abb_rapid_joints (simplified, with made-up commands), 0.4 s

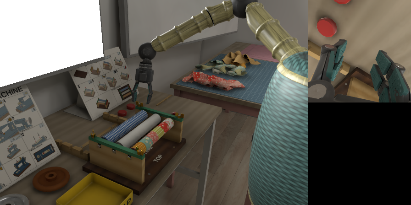R joints 125 30 37 94 -41 -54 94, 791 -155 838, -7 23 -97, -89 -45 -5, 58. Torso joints 501. Base. Camera 19 851 1394, 52 -75 -41, -81 -58 4
MoveAbsJ [125.1,29.6,37.1,93.9,-41.3,-54.3,94.5], v10, fine, tool0;
g_MoveTo 57.9;
Set_torso [501.3];
Set_base [0.0,0.0,0.0];

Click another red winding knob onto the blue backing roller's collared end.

MoveAbsJ [124.4,25.2,35.3,89.6,-42.0,-54.7,116.3], v80, fine, tool0;
